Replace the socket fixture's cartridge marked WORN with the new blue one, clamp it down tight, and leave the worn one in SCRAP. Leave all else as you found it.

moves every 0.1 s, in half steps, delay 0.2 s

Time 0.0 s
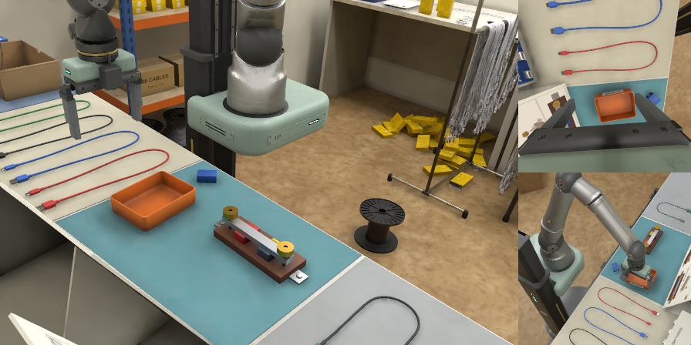C531 R436599442500600500571500571110e497491487

hold
B495500500
B482500500
B467500500
B457500500
B457500500
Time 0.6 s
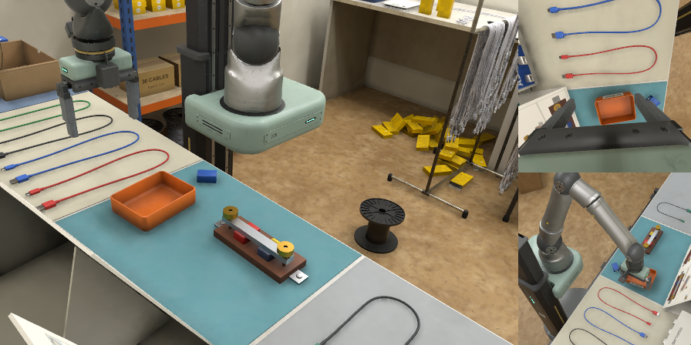C531 R432599445500600500571500571110e494491489

B466499500
B482499500
hold
hold
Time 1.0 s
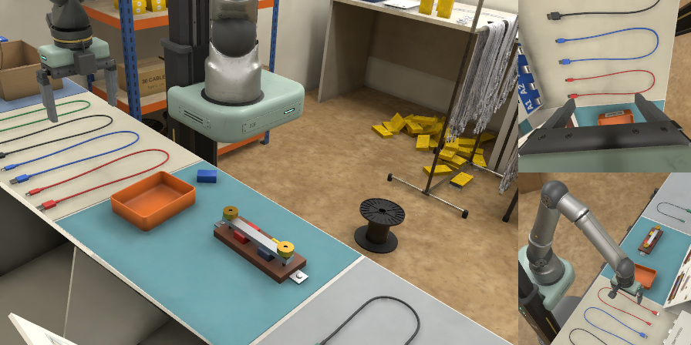C531 R420599457500600500571500571110e482491502

hold
hold
hold
R502500499500502500460
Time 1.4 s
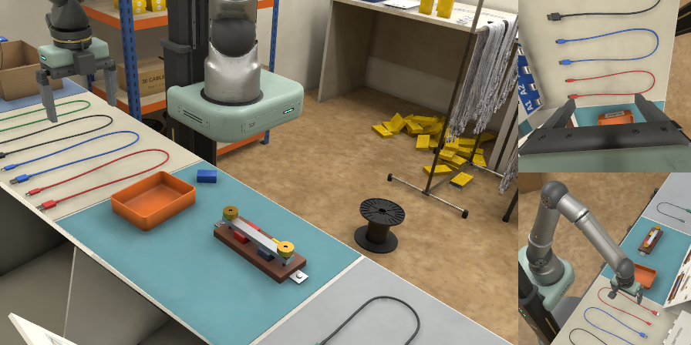C531 R420599457500600500571500571110e481491502

R518502492500510500460
R537504482500522500460
R561506470500536500469
R580510460500546500500
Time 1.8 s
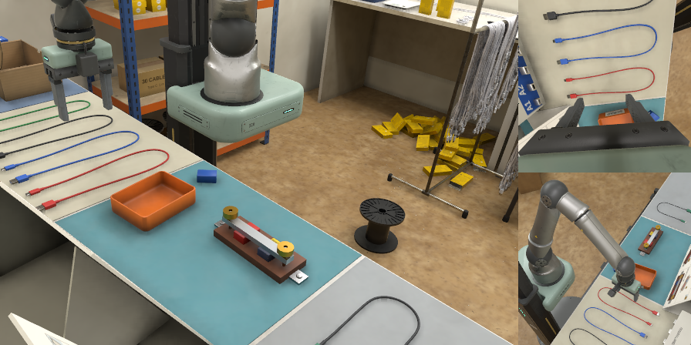C531 R423599456500600500575500566068e482491503

R589510454500552500500
R592510452500554500500
R592510452500554500500
R592510452500554498500e554512482
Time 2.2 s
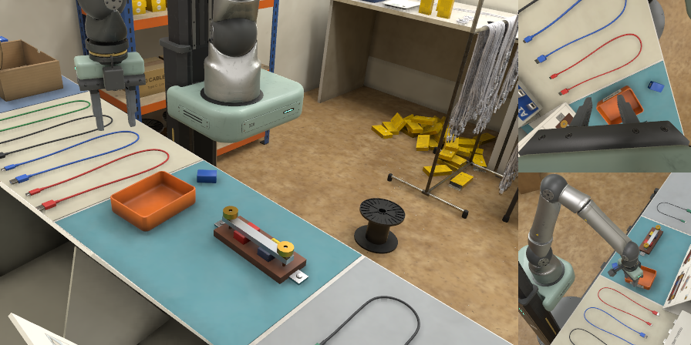C531 R441601446500600500594500535046e490491502

R592510452499554498500e558516481
R592510452498556500500e558518483
R593510455500556500500
R593512455500554500500
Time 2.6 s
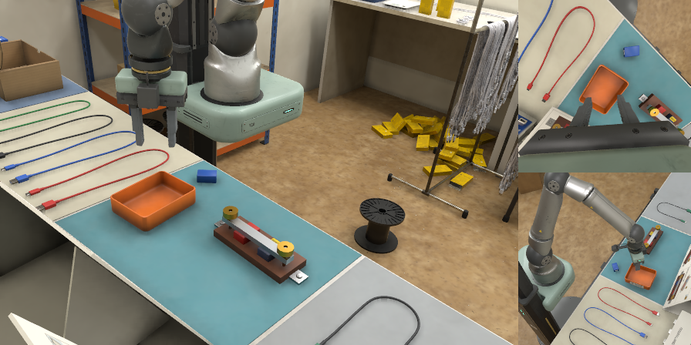C531 R461603435500600500600500494046e501494498

R592512452500554500500
R589510454500554498500
R582508458499548498500
R570508466498540500500
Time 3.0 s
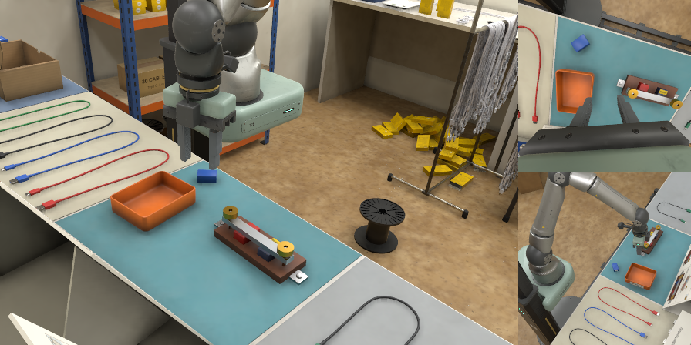C531 R482606424499600501588501453046e515499494

R547506475500528500500
R529504484500518500500
R514500493e515510499
R507500498500504498500
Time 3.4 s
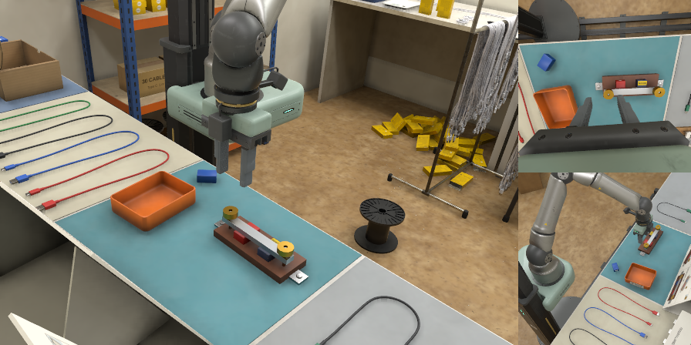C531 R495607417500600500572501431046e525505491

hold
hold
hold
hold
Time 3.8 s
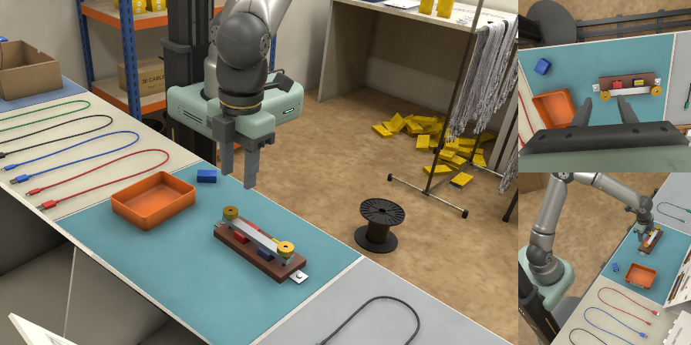C531 R496607417500600501570500429046e527507490

hold
R497512497500536502496
R493526494500572502500
R494532492500588500500
R492532492498592500500
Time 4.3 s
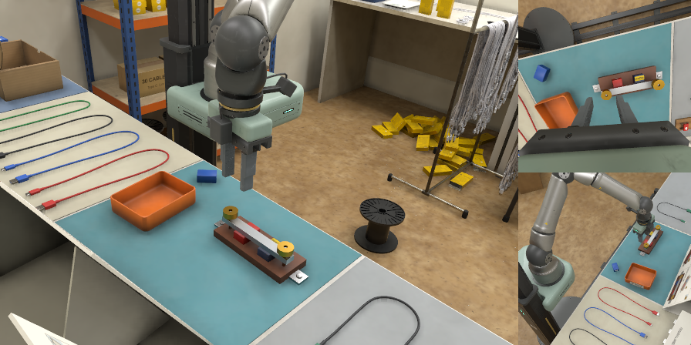C531 R496609416500600500555500416042e528508490

R492532490498594500500e539546476
R494534492500590500500
R495534495500566500500
R497532497500536500500
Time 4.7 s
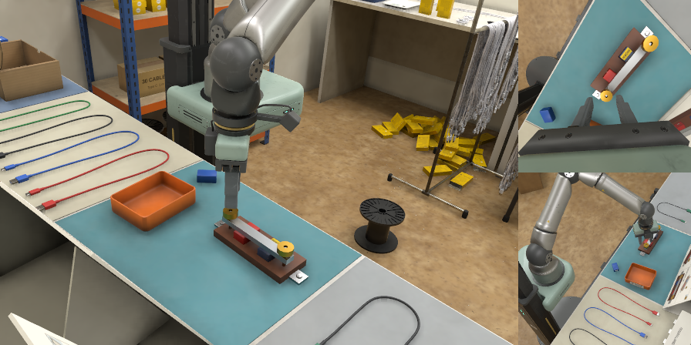C531 R494616414500600500487500401042e535517484

R499528498500516500500
R500522498
R500512500
R500506502
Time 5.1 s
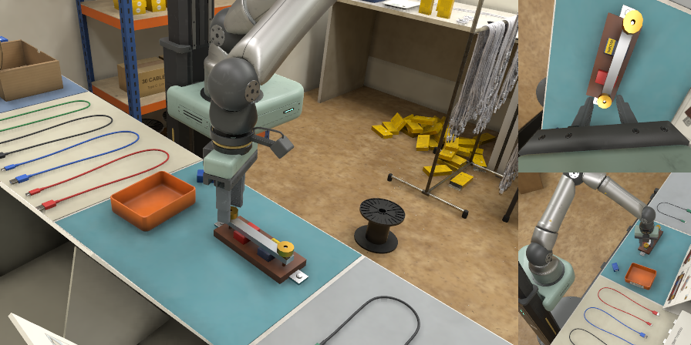C531 R493623413500600500462500407042e539523480

hold
R500500500
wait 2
R500500500500500500460
R500500500500500500460
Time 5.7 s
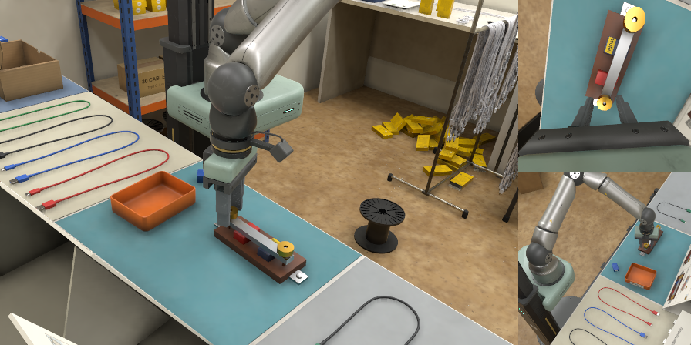C531 R493625414500600500462500407042e539524480

R500500500500500500460
hold
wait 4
R500500500500486500500
R500500500500468500500
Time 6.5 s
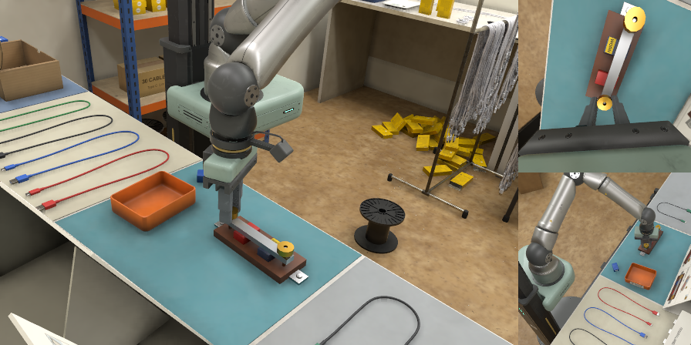C531 R493625414500600500462500407025e539524480

R500500500500438500500
R500500500500412500500e475476502
R500500500500402500500
R500500500500400500500
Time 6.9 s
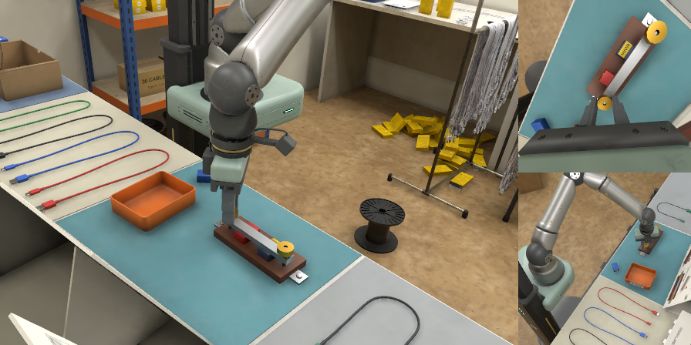C531 R493625414500600500497500400025e536521480

R500500500500400500500
R500500500500400500500e465476502
R500500500500398500500
R500500500500400500500
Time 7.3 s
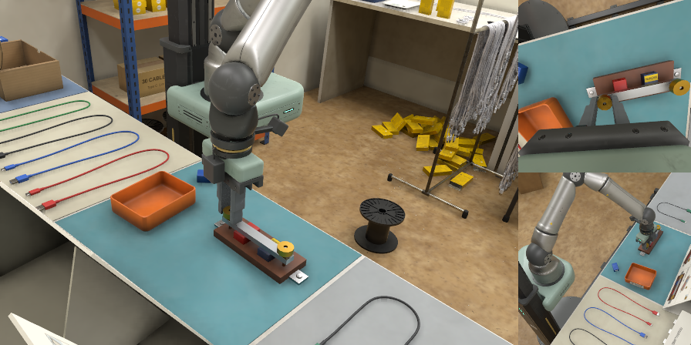C531 R493625413500600500568500427025e528515480

R500500502500400500500e465480500
R500500502500400498500
R500500502500400498500
R500500502500400500500
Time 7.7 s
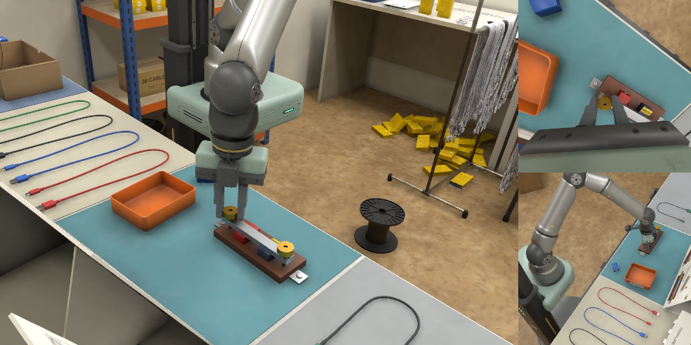C531 R493624413500600499600500496025e520511480

R500500502500400500500
R500500502500400500500e469492499
R500500502500400500500
R498500501500400500500
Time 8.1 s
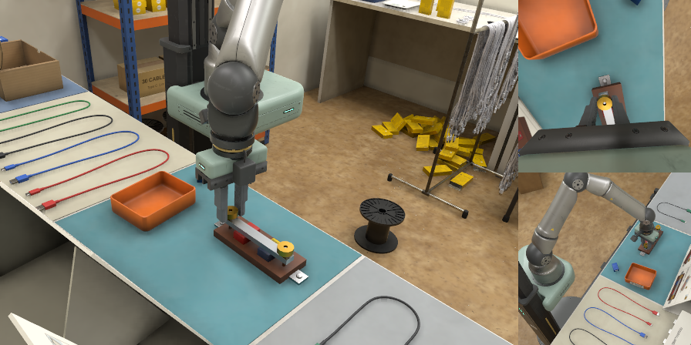C531 R494624413500600500574500568025e512507480

R498500501500400500500
R498500501500400500500
R498500500500400500500
R498500500500402500500
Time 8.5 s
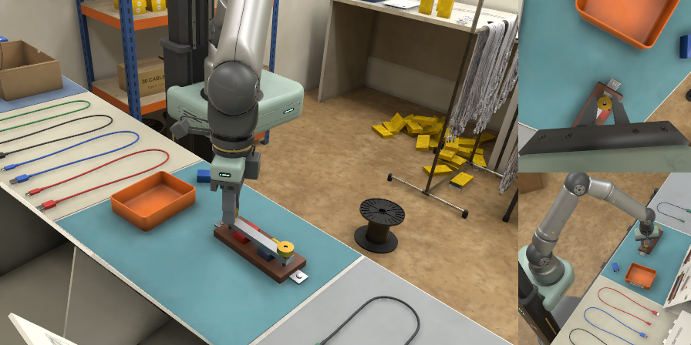C531 R494624414501600500505500600025e504505480

R498500500500416500500e480498499
R498500500500436500500
R498500500500464500500
hold
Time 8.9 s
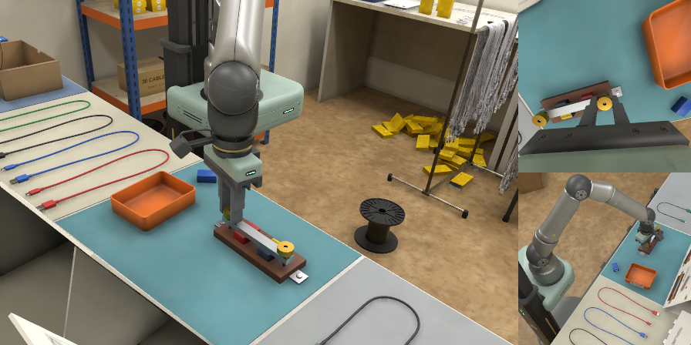C531 R494624414501600500440500580025e498504480

hold
R498500500500514500510
R498500500500532500500
R500500500500564500500
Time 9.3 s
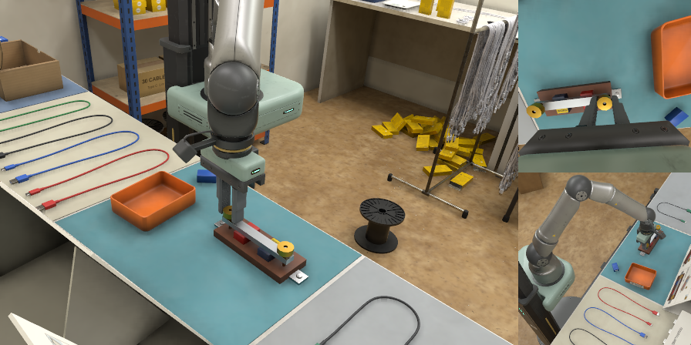C531 R494624414501600501433500574025e496504480

R502500500500590500500
R500500500500600500500
R500500500500602500500
R500500500502602500500e541508502
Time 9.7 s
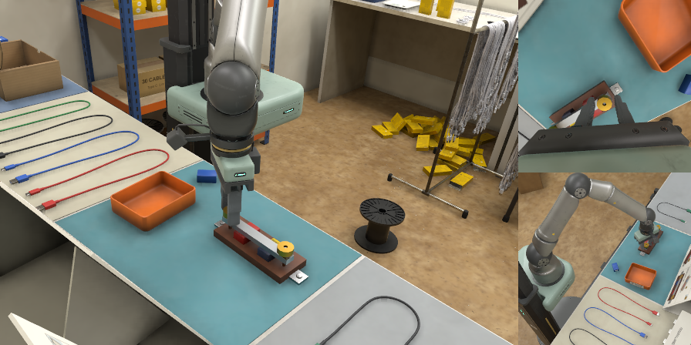C531 R493624414501600500482500598035e500505480

R500500500502602500500
R502500500500602500500
R500500500500602500500
R500500500500600500500
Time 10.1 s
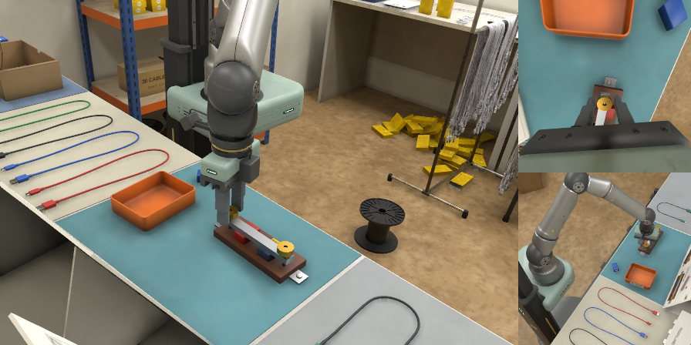C531 R493624414501600500557500582035e508506480

R500502500500602500500
R500500500500602500500e543518500
R500500500500602500500
R500500500500602500500
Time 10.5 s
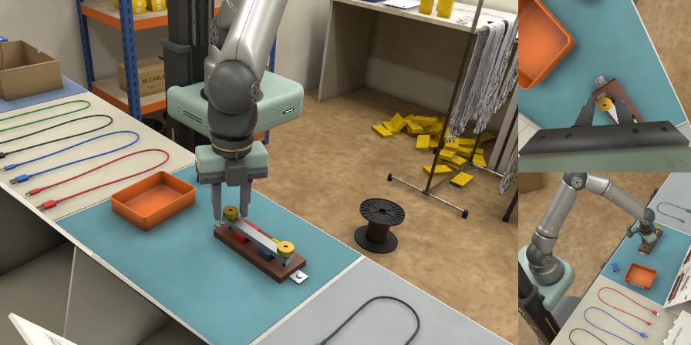C531 R493624414501600499599500517035e515509481

R498500500500602500500
R500502500500600500500
R500502500500600500500e542526498
R500500500500602500500
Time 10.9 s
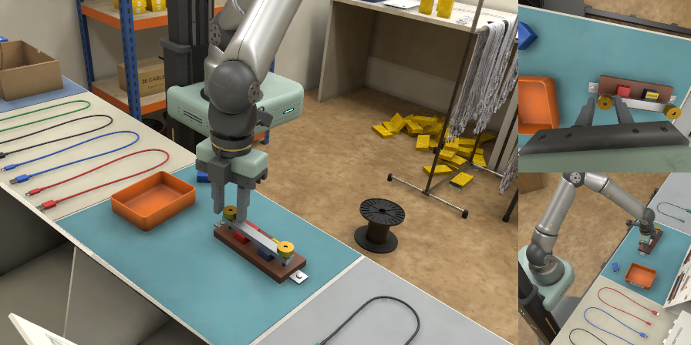C531 R493624414500600499581500442035e524513481

R502500500500602500500
R500500500500602500500
R500500500500602500500e535534498
R500500500500602500500
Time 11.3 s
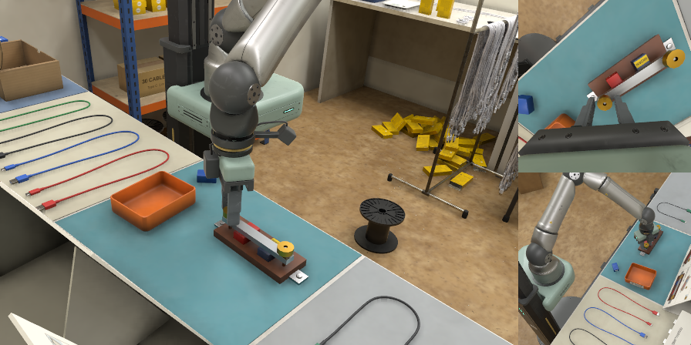C531 R493624414499600500516500401035e533518480

R500500500500602500500
R500500500500602500500e530534497
R500502500500602500500
R500502500500602500500
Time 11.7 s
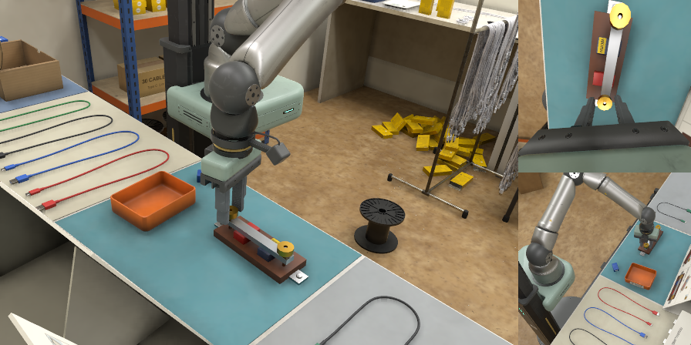C531 R493624414499600500440500420035e540525480

R500500500500602500500e525534498
R500500500500600500500
R500500500500598500500
R498500500500584500500e519528498
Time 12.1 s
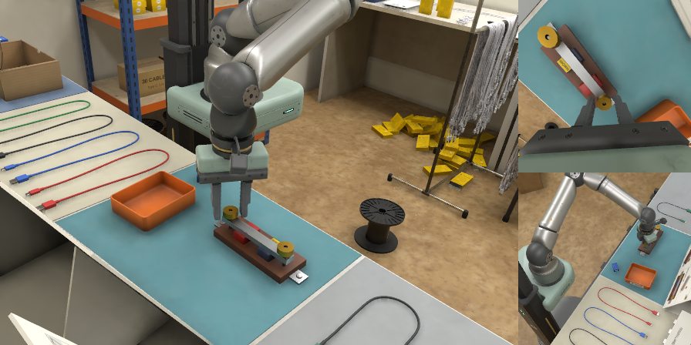C531 R493624414500600501401500486035e546533479

R500500500500564500500
R500502500500536500500
R500500500500512500500
hold
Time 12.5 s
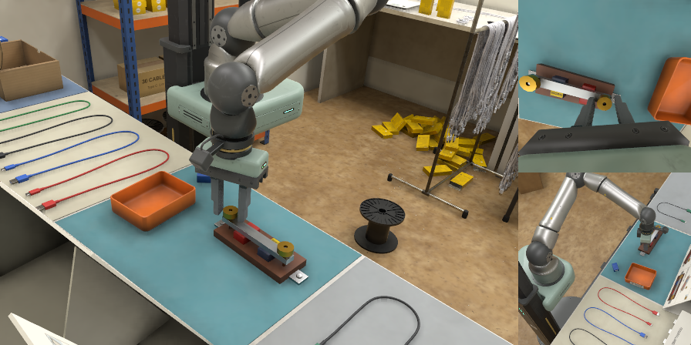C531 R493624414500600501409500542035e550539479

R500500500
R500500500500496500482
R500500500500486500500
R500500500500470500500
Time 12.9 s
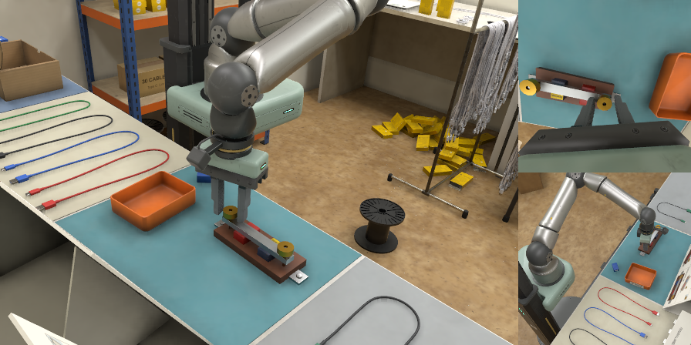C531 R493624414500600501410500544034e550539479

R500500500500440500500
R500500500500412500500e487476503
R500500500500400500490
R500500500500398500500
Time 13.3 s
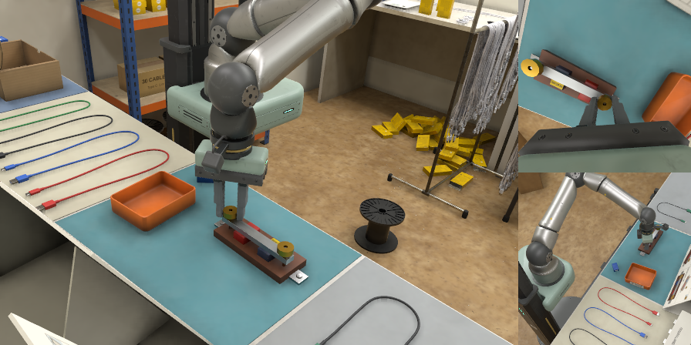C531 R493624414500600501401500510025e548536479

R500500500500396500500e479468503
R500500500500398500500
R500500500500398500500
R500500500500398500500e472470504
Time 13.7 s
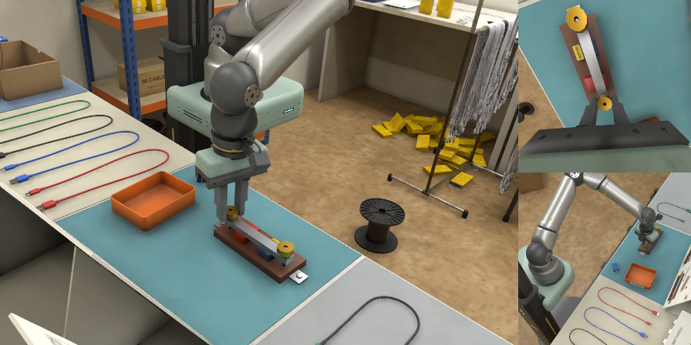C531 R493624414499600501423500436025e544530479

R500500500500398500500
R500500500500398500500
R500500500500398500500e467470502
R500500500500398498500
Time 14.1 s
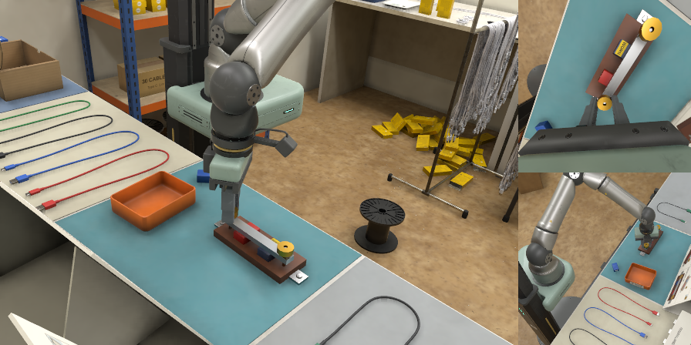C531 R493624414499600500491500400025e538523480

R500500500500398498500
R500500500500398500500e465476500
R500500500500398500500
R500500500500398500500
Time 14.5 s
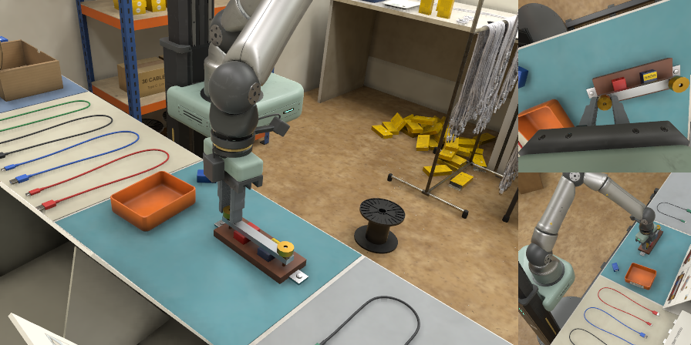C531 R493624414500600500565500424025e529516481

R500500500500398500500
R500500502500400500500e466484498
R500500502500398500500
R500500502500398500500
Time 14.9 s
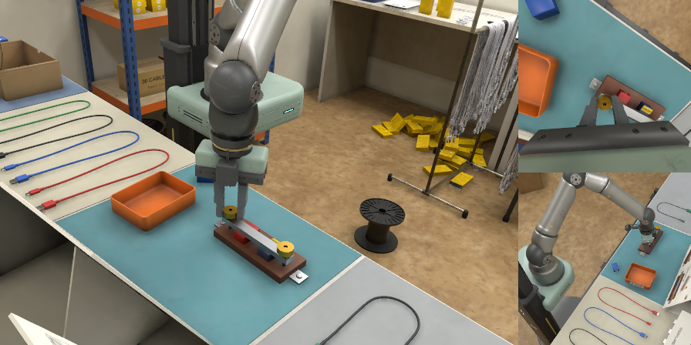C531 R493624414500600499600500493025e521511481

R500500502500398500500
R500500502500398500500
R500500502502398500500
R500500502502398500500e472494497
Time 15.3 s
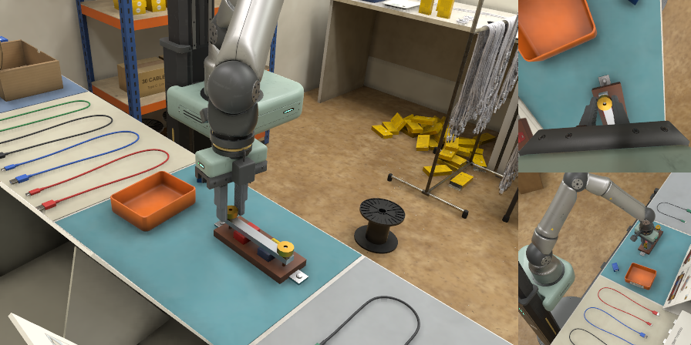C531 R494624414500600499575500566025e512507481

R500500502500398500500
R500500502500398500500
R500500502500400500500
R500500502500402500500
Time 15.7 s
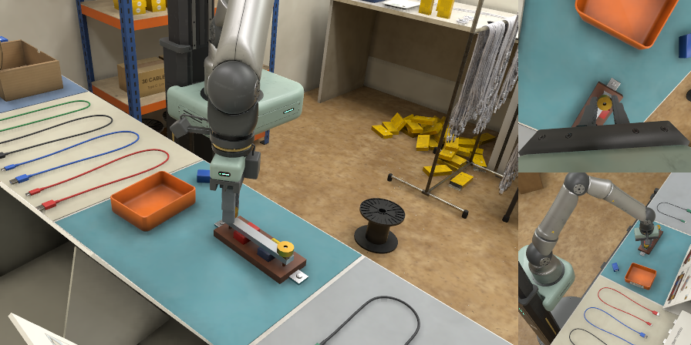C531 R494624414500600500505500600025e505505480

R500500500500416500500
R500500500500434500500
R500500500500464500500
hold
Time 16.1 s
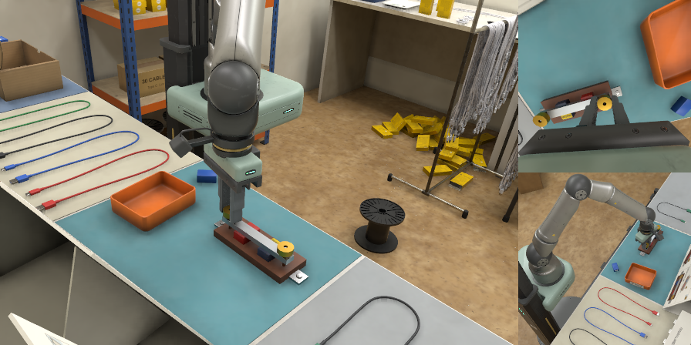C531 R494624414500600500441500580025e498504480

R500500500500498500500
hold
hold
R500500500500514500511
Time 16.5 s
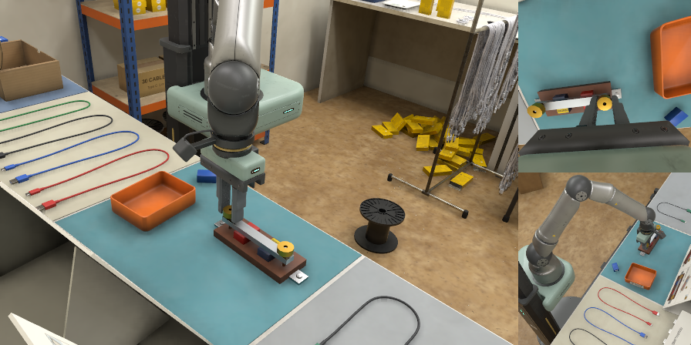C531 R494624414500600500432500574025e496504480

R500500500500532500500e518502500
R500500500500562500500
R500500500500590500500
R500500500500600500500
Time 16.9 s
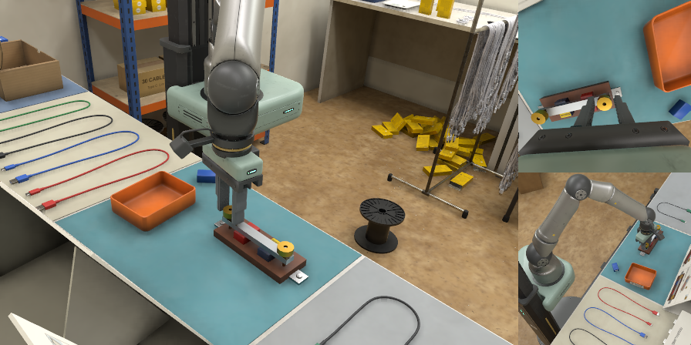C531 R494624414500600500447500585036e498504480

R500500500500602500500
R500500500500602500500
R500500500500602500500e539510501
R500500500502600500500
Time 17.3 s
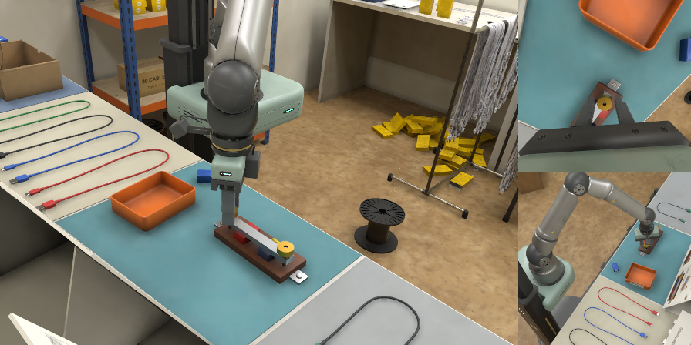C531 R493624414500600500521500598036e504505480

R500502500502600500500
R500500500500602500500
R500500500500602500500
R500500500500602500500e541516502
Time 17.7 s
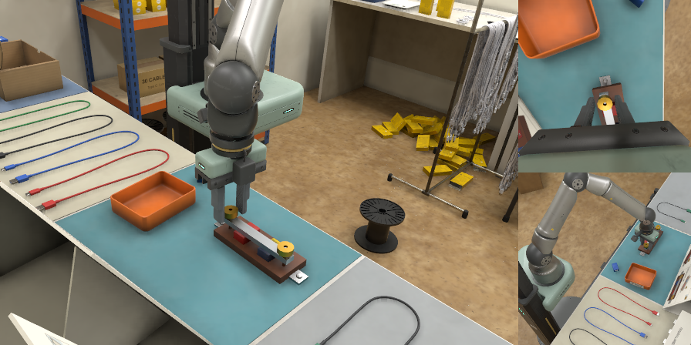C531 R493624414500600500584500554036e512507480

R500500500500602500500
R502500500500600500500
R498502500500602500500
R500502500500602500500e541524500
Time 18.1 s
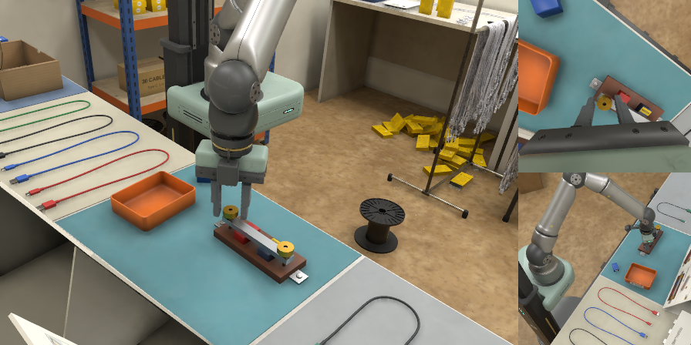C531 R494624414500600500597500478036e521511481

R500500500500602500500
R500500500500602500500
R500500500500602500500
R500500500500600500500e539532499
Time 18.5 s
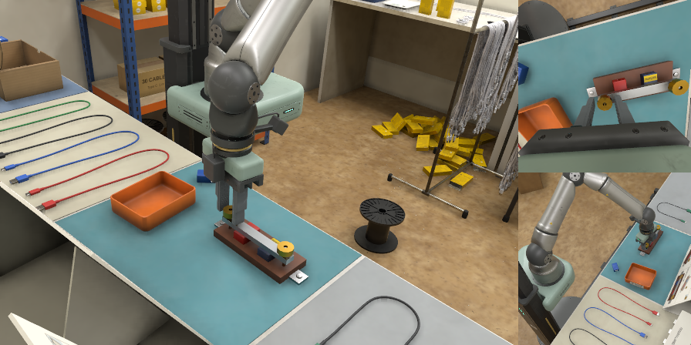C531 R493624414500600500552500415036e529516480

R500500500500600500500
R500502500500602500500
R500500500500602500500
R500500500500602500500e533534500
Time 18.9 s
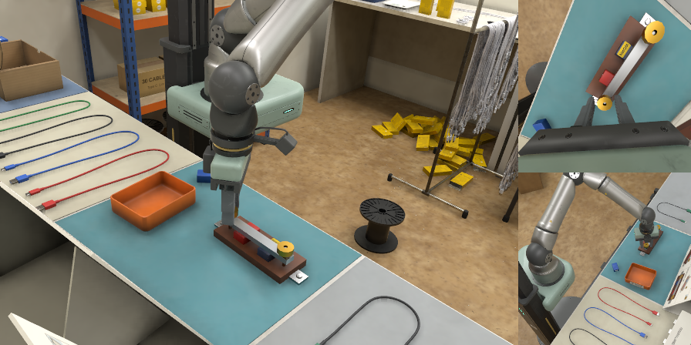C531 R493624414500600500476500403036e537522480

R500502500500602500500
R500502500500602500500
R500500502500602500500e525534498
R500500502500602500500
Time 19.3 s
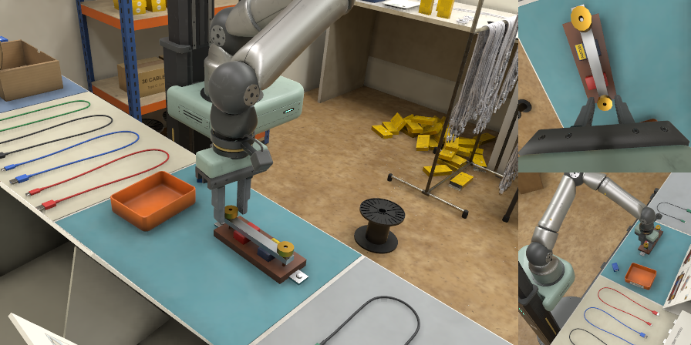C531 R494624414500600500414500449036e544529480

R500500500500598500500
R498500500500584500500
R500500500502564500500e513524497
R502500500500536500500
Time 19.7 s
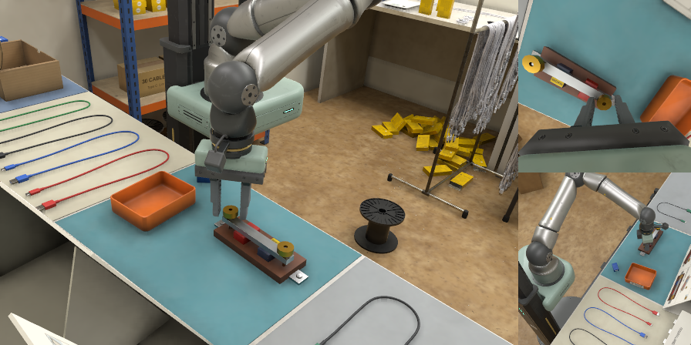C531 R493624414500600500403500522036e549536479

R500502498500512500500
R500500500
hold
hold
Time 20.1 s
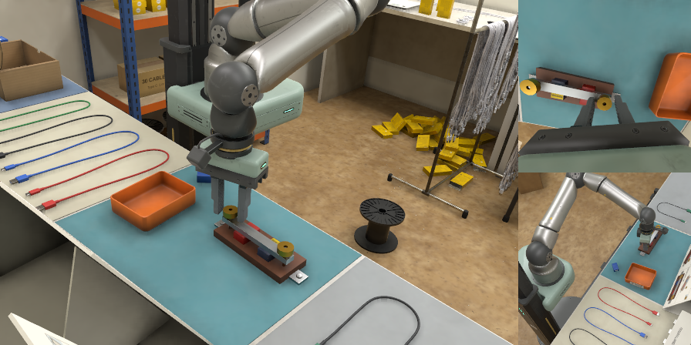C531 R493624414500600501410500545036e550539479

hold
R500500500500486500482
R500500500500468500500
R498500500500438500500
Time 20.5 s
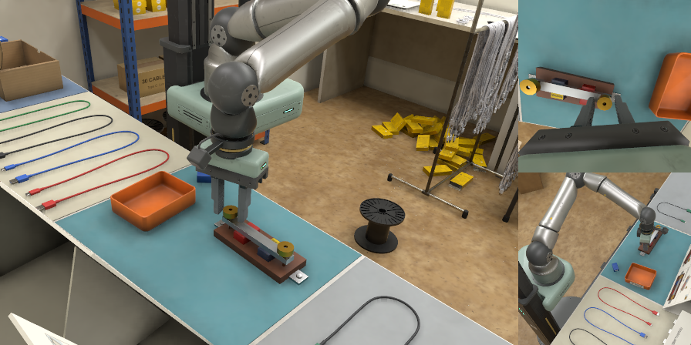C531 R494624414500600501410500543033e550539479

R498500500500412500500e485476503
R500500500500400500500
R500500500500398500490
R500500500500398500500e479470503
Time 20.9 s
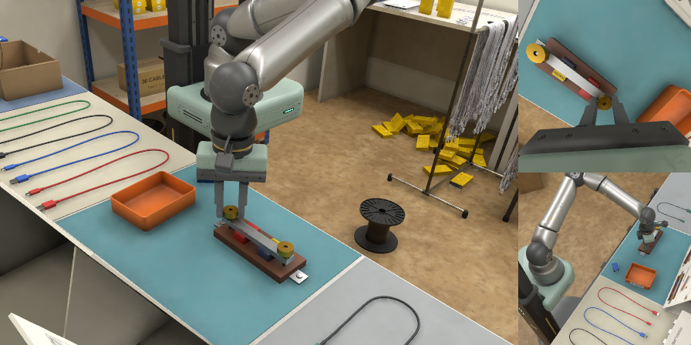C531 R493624414500600501400500491025e548535479

R500500500500398500500
R500500500500398500500
R500500500500398500500e473468502
R500500500500398500500
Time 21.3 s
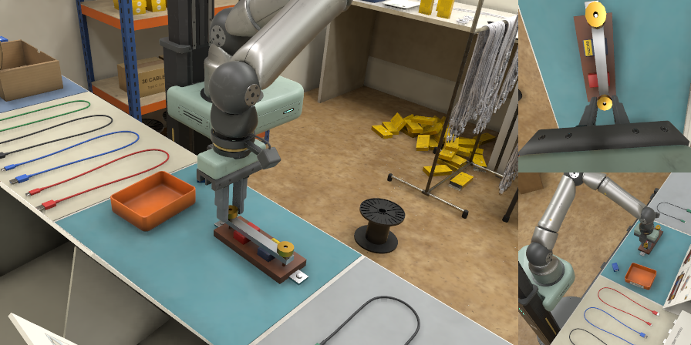C531 R493624414499600500437500422025e543528480

R500500500500398498500
R500500500500398498500e467472502
R502500500500398500500
R502500500500398500500
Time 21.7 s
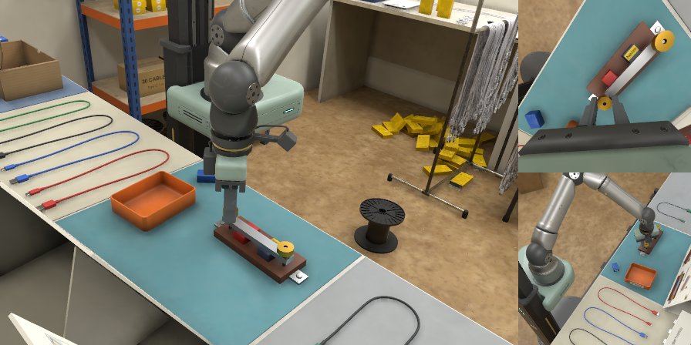C531 R493624414500600500511500401025e536521480

R502500500500398500500
R500500502500398500500
R500500502500398500500e466478498
R500500502502398499500
